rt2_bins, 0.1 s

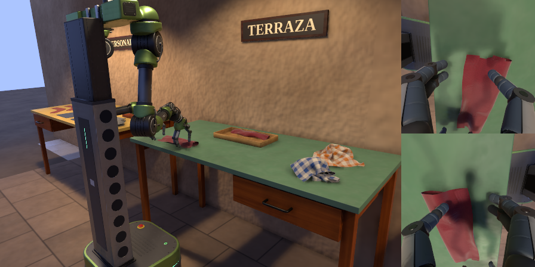R 365 -101 839, 13 0 -99, -99 1 -13, 72, tips 0 -45 145, 12 45 147, -12 44 147. L 357 142 841, 13 2 -99, 99 9 13, 73, tips 0 46 145, 12 -45 146, -12 -44 146. Base. Camera -742 -1417 1355, 67 70 -26, 72 -70 -4

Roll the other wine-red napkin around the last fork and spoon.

0 133 131 131 128 131 128 109 128 128 128 128 128 128 128 128 128 133 126 131 128 131 128 108 128 128 128 128 128 128 128 128 128 128 128 128
